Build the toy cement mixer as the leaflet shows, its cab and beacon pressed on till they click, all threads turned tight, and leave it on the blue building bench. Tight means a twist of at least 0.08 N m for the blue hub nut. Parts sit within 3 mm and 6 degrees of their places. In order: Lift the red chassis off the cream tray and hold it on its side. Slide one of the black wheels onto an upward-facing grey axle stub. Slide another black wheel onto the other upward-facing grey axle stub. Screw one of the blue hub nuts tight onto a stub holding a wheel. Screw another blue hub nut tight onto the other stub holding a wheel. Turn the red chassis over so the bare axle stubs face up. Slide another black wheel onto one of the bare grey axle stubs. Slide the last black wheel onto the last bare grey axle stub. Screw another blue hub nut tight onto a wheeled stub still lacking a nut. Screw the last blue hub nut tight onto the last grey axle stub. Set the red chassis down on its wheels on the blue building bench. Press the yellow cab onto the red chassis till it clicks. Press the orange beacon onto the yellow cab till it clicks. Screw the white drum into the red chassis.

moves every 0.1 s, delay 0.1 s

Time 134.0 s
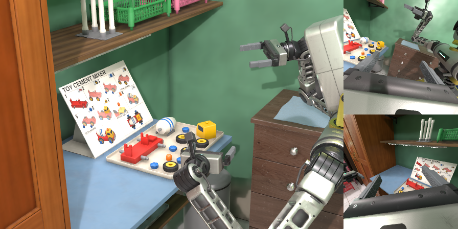C523 R560624677401507485484479596110e635676726 L528668590538507592593493463110e553715517

hold
R500498500 L500498500
R500493500e500494500 L500494500e500494500
R500487500e501487500 L500487500e500487500
R500481500e500481500 L500481500e500481500
R500477500e498477500 L500476500e498477500
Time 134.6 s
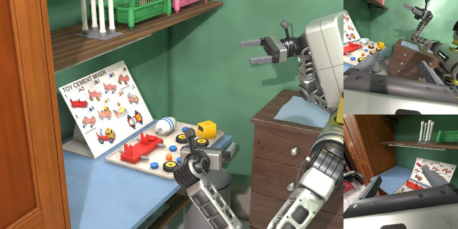C523 R560620677401507485484479596110e635673726 L528664590538507592593493463110e553712517

R500475500e497476500 L500474500e498476500
R500475500e498476500 L500476500e499477500
R500477500e500478500 L500478500e500478500
R500479500e501479500 L500479500e500479500
R500480500e500480500 L500479500e500479500
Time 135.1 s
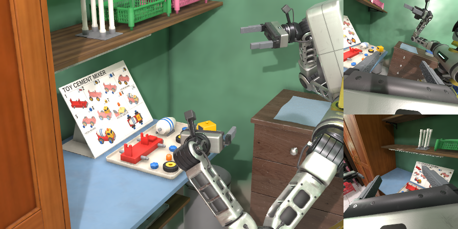C523 R560607677401507485484479596110e634660725 L528651590538507592593493463110e552700517

R500479500e500479500 L500479500e500479500
R500479500e500479500 L500479500e500479500
R500480500e501479500 L500480500e500479500
R500481500e501480500 L500480500e501480500
R500480500e501480500 L500480500e501480500
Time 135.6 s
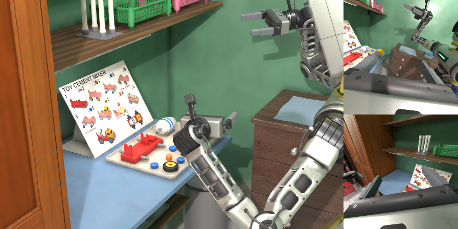C523 R560596677401507485484479596110e634649726 L528640590538507592593493463110e552689517

R500479500e500479500 L500480500e500479500
R500479500e500479500 L500480500e500480500
R500482500e501481500 L500481500e501481500
R500486500e503485501 L500485500e503483500
R500492500e503491500 L500492500e503489500
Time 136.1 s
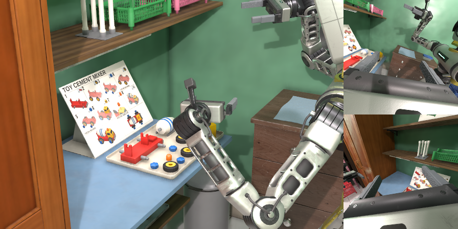C523 R560585677401507485484479596110e634638726 L528629590538507592593493463110e553678517

hold
hold
hold
hold
hold
R502510503500501497470 L502507508497500501480
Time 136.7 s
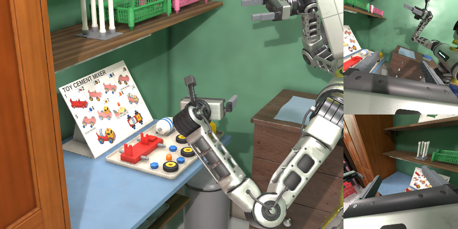C523 R560584677401507485484479596110e635636726 L528628590538507592593493463110e553675517

R503522507499502494500 L505514517494501503500
R505535512499503491500 L509522528492502505500
R506544515499503488500 L511529535489502506500
R508551515498504486500 L513534540487502507500
R509554516498504485500 L513535541487502508500
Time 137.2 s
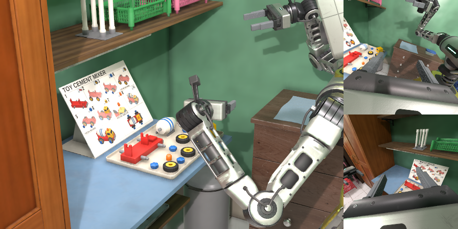C523 R562598681403519488485482597080e644641727 L531637601539520590592494462090e552675519

R508555517498504485500 L513535542486502508500
R508554517499504484500 L513535542486502508500
R509554517499504484500 L513535542486502508500e486501528
R510555517498504485500 L513535542486502508500e486502533
R510554517498505485500 L513535542486502508500e487501535
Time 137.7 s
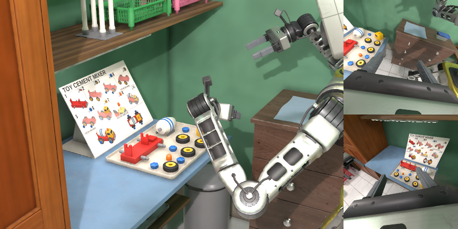C523 R566627690411545494488489599080e663645726 L538656624538547580591497459090e545674529

R510554517498505485500 L513535541486501507500e488500538
R510554517499504485500 L512535541486501507500
R510554517499504485500 L512535541486502508500
R510553516498504485500 L512535541486502508500
R510554516498504485500 L512534540486502508500
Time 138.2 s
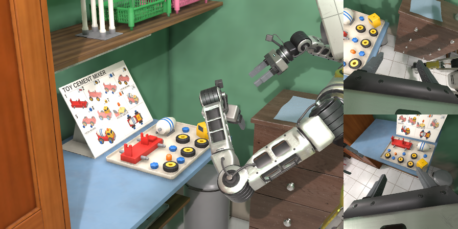C523 R572656699426567499494495600080e676642723 L545675646532570563589499455090e539674550

R511553517498504485500 L511531537488502507500
R511552516499505485500 L509526532490501506500
R510547514499504486500 L506519523492500505500
R508541512499503488500 L504512515495500503500
R506530509499503491500 L502506507
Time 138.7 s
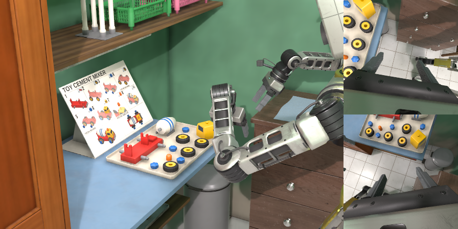C523 R577684707447585501501499600080e676647722 L551690663525585546588500453090e539671572

R504519506499502494500 L500502503499500501500
R502509503
R501503501 L500500500500500500500
hold
hold
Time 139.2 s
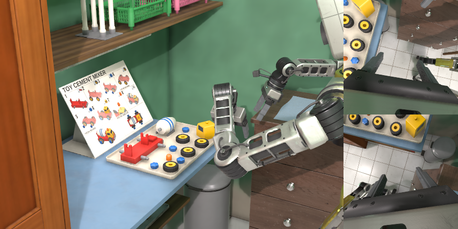C523 R579693710455589501504500600080e675651722 L551692665523587544588500453090e540671574

hold
hold
B500500504
B500500516
B500500533
R499500499 B500500549
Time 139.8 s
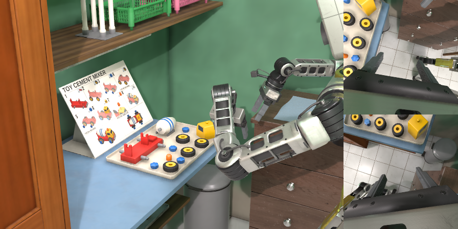C523 R576693708455589500501500600080e672651723 L549692663522587545589500455090e540671572

L499500499 B500500560
R499500499 B500500566
B500500568
B500500564
B500500554
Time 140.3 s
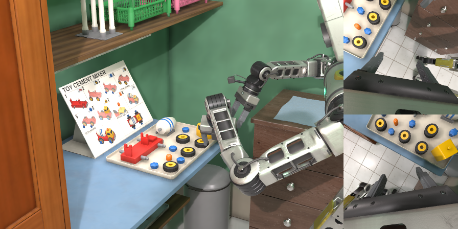C523 R550693689456589489476500597080e638651727 L536692638510587549598500479090e550671547

B500500541
B500500524
R501500501 L501500501 B502500509
B509500500
R500500501 B520500499
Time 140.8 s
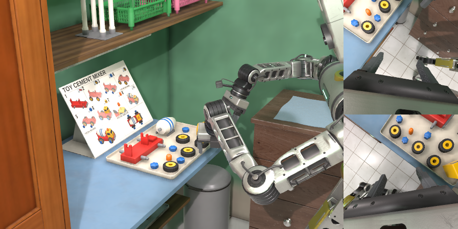C523 R543693682457589485468500595080e627651727 L533692630506587550599500487090e555671540

B532500500
B543500501
B552500501
B559500501
B564500501
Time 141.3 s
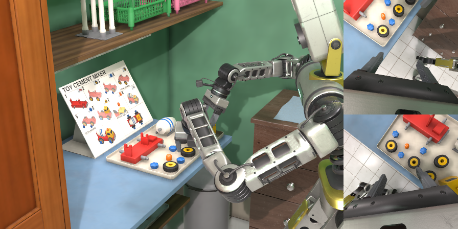C523 R522693684457589485468500595080e610651729 L512692632506587550599500487090e537671543

B566500502
R500500500 B566500502
B565500501
B561500501
B554500501
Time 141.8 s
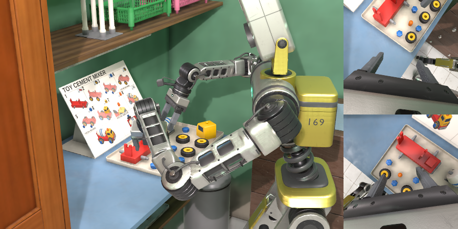C523 R486693688457589485467500594080e574651734 L477692636506587550599500488090e502671547

B546500501
B536500500
B526500500
B514500500
B504500497
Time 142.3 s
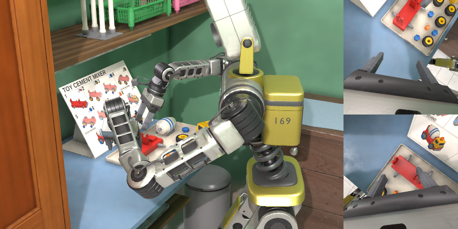C523 R466693690458589485467500594080e551651736 L456692638506587550599500488090e480671549

B499500485
B499500469
R500500501 L500500501 B500500453
L500500502 B501500441
R501500501 B501500434
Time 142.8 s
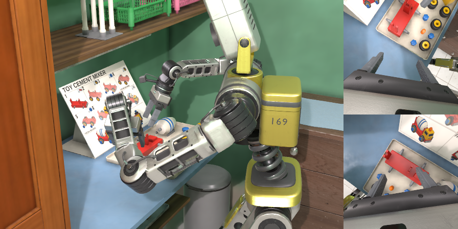C523 R475693700456589489477500597080e561651737 L460692649511587549597500478090e474671556

B500500431
B500500431
R501500500 B500500436
B500500446
B500500460
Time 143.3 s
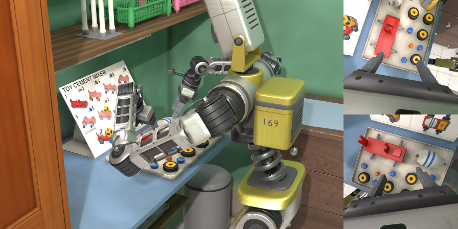C523 R501693718455589500502500600080e593650733 L474692673523587544589500455090e464671580

R499500500 B500500476
L499500499
R498500499
L499500499
hold
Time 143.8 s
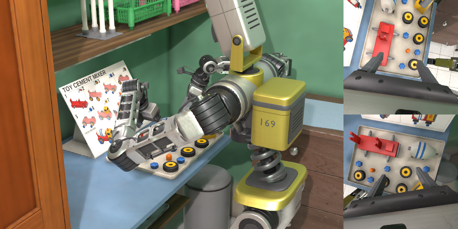C523 R507693721455589503508500600080e603651730 L477692678525587543586500449090e462671587

hold
R500500500 L497506508
L494512517
L492519527
L489524535
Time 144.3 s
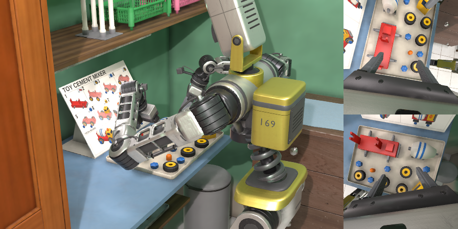C523 R507693722455589503508500600080e603651730 L476695683525587543586500449090e463671590

L487529539
L487531539
L489531534
L491530527
L495525515
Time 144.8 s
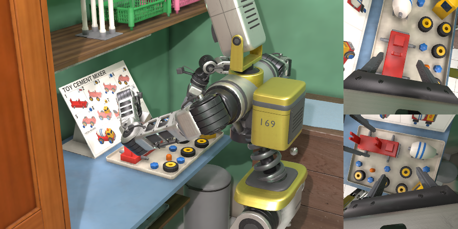C523 R507693722455589503508500600080e603651730 L470711701526587543586499449090e471668606

L498518505
L499510501
hold
L500500500
hold
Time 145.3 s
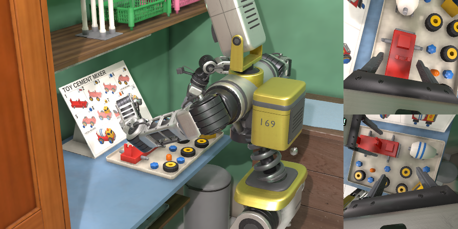C523 R507693722455589503508500600080e603651730 L469717704525587543586500449090e474667611

hold
L500505500
L500511500
L500515501
L501515501
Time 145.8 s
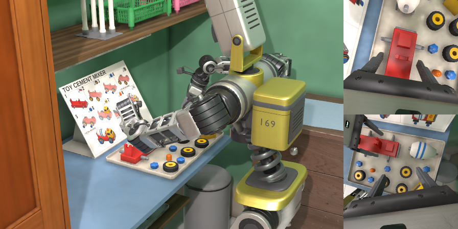C523 R507693722455589503508500600080e603651730 L469720704525587543586500450090e475668611

L501512500
L500508500
hold
hold
hold
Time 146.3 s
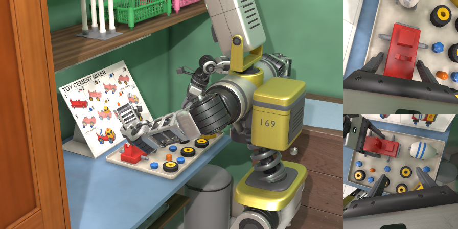C523 R507693722455589503508500600080e603651730 L469725704525587543586500449090e477669612

L500500500500500500460
L500500500500500500460
L500500500500500500460
L500500500500500500490
L500500500500500500490
L500500500500500500490
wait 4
L500490500
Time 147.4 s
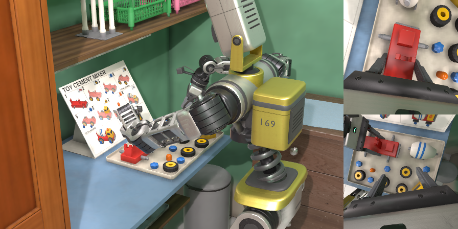C523 R507693722455589503508500600080e603651730 L469725704525587543586500449070e477669612

L500479499500499499500
L500471494501496495500
L501472488503493490500
L500478484504491487500e491515474
L501484483504490485500
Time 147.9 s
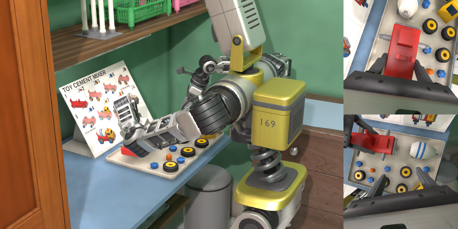C523 R507693722455589503508500600080e603651730 L469714701530583547590493456070e472669607

L501488483504489485500
L500489482504489485500
L500489482504490485500
L500489482504490485500
L500489482504489485500
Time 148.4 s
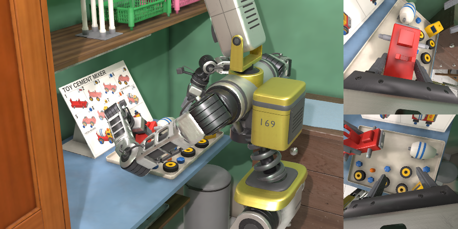C523 R507693722455589503508500600080e603651730 L469707691540569560592470473070e470678592

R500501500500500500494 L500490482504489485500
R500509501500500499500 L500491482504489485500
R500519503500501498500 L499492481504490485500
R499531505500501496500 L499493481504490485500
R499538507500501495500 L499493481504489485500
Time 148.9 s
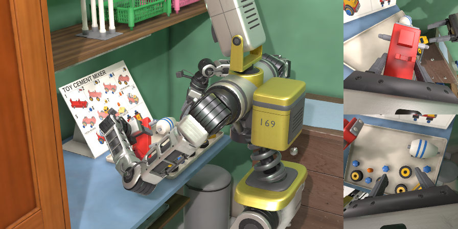C523 R507698722457590503508500600074e602652730 L469702681544553573584447488070e473686578

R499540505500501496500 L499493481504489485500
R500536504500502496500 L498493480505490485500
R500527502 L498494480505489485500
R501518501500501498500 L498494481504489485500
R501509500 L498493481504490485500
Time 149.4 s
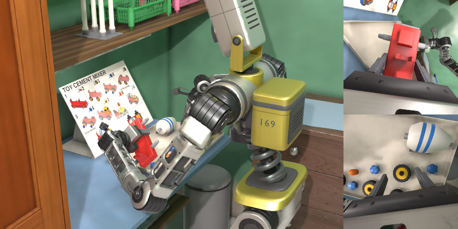C523 R506716725463593504510500599074e599662727 L468699671539535585567426499070e480693564

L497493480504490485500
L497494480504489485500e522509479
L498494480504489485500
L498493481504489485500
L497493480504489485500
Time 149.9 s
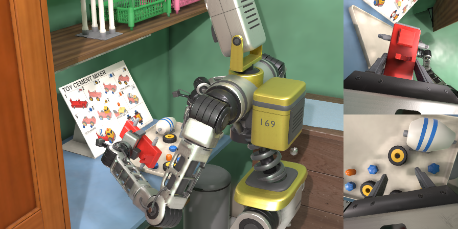C523 R506718725464593504511500599074e598663727 L466696660529519594544410505070e490697552

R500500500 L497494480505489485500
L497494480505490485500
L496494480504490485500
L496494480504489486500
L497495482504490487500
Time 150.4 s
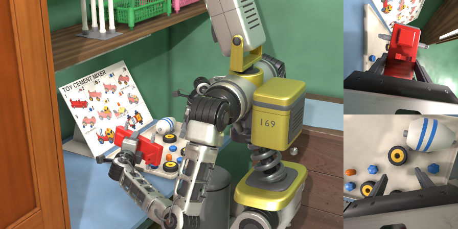C523 R506718725464593504511500599074e598663727 L464692649513506599517401504070e502699541

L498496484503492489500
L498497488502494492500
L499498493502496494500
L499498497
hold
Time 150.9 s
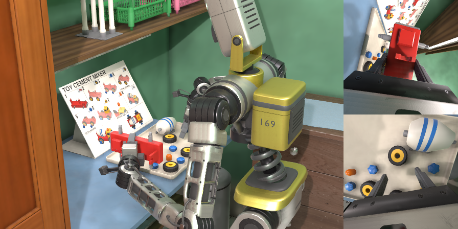C523 R506718725464593504511500599074e598663727 L463691643501500600500400500070e511698535

hold
hold
R497500500500503500500
R493500501500506500500 L500500500
R488500502501510501500
R485500502501513501500
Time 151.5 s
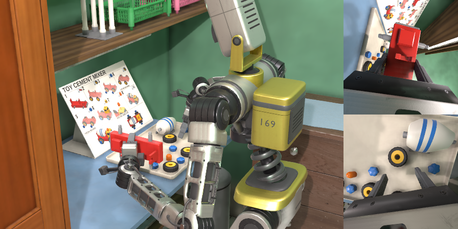C523 R505718725464593505515500599074e597664727 L463691643501500600500400500070e511698535

R483500502500516501500
R483500502500516501500
R484499502501515501500
R486500502501513500500
R490500501500509500500
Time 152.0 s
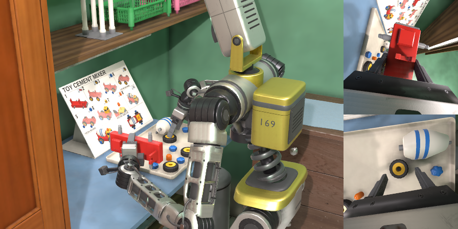C523 R496718726465592516541500591074e587672724 L463691643501500600500400500070e511698535

R494500501500506500500
R497499501
hold
hold
R500506499
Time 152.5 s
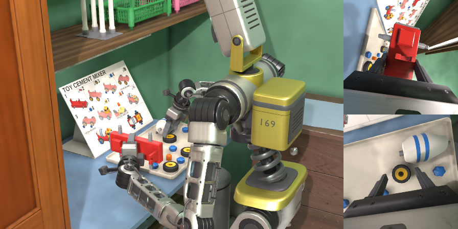C523 R493718726467592519550500587074e583675723 L463691643501500600500400500070e511698535

R500511499
R500515500
R500515500500500501500
R500512500
R500508500
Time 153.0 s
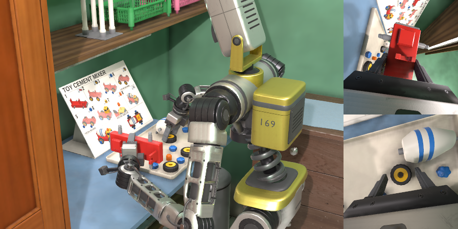C523 R493723726467592519549500587074e583676722 L463691643501500600500400500070e511698535

hold
hold
hold
R500500500500500500460
R500500500500500500460
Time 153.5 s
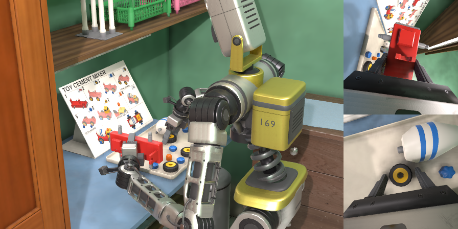C523 R493725726466592519549500587068e584677721 L463691643501500600500400500070e511698535

R500500500500500500460
R500500500500500500490
R500500500500500500490
R500500500500500500490
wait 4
R500489500
R499478497500499500500
R495468487500496500500
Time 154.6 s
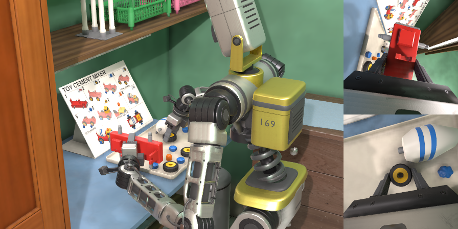C523 R493722726466592519549500587057e584676722 L463691643501500600500400500070e511698535

R490464475500493500500
R486463465500490500500
R483465459500488500500
R482466457500487500500
R482467456500487499500
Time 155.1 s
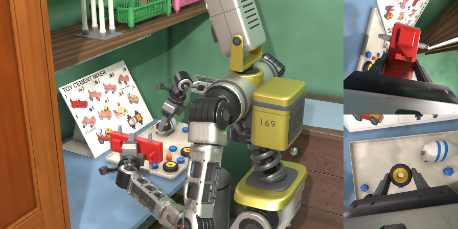C523 R486704710463592514535500594057e574675723 L463691643501500600500400500070e511698535

R482468455500487500500
R482470454499487500500e459491494
R482471454499487500500e459479498
R481472453500487500500e458474498
R481474452500487500500e458472495
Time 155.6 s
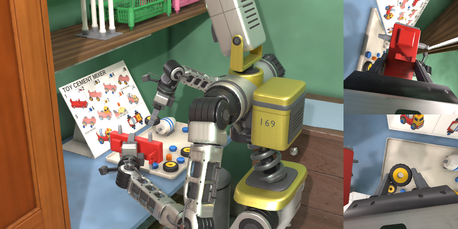C523 R477687686462592505511500599057e553670721 L463691643501500600500400500070e511698535

R481475452499487500500e458475488
R481474452499488500500e460473486
R482475453499488500500e462475481
R483477457500488501500e467477480
R486480463500490501500e474475484
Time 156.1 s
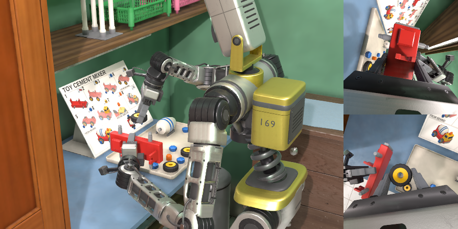C523 R466674660462592495488500599057e531656714 L463691643501500600500400500070e511698535

R490486472500493500500e482480488
R493490482499495500500
R496495492
R499498498
R500500500
